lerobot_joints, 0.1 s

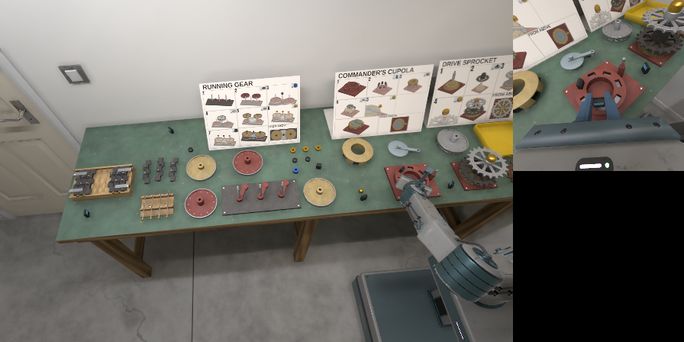R joints -14 50 -76 138 -8 13 -94, 184 -382 88, -47 -62 -63, -80 60 0, 21. Torso joints 521. Base. Camera 816 170 1127, -2 -53 -84, -100 8 -3
{"j1.pos": -14.4, "j2.pos": 49.7, "j3.pos": -75.8, "j4.pos": 137.5, "j5.pos": -7.6, "j6.pos": 13.2, "j7.pos": -93.8, "grip.pos": 19, "t1.pos": 520.6, "forward.pos": 0.0, "left.pos": 0.0, "turn_left.pos": 0.0}

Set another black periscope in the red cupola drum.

{"j1.pos": -12.7, "j2.pos": 51.8, "j3.pos": -73.5, "j4.pos": 137.5, "j5.pos": -6.7, "j6.pos": 12.1, "j7.pos": -92.4, "grip.pos": 0, "t1.pos": 520.7, "forward.pos": 0.1, "left.pos": 0.0, "turn_left.pos": 0.0}
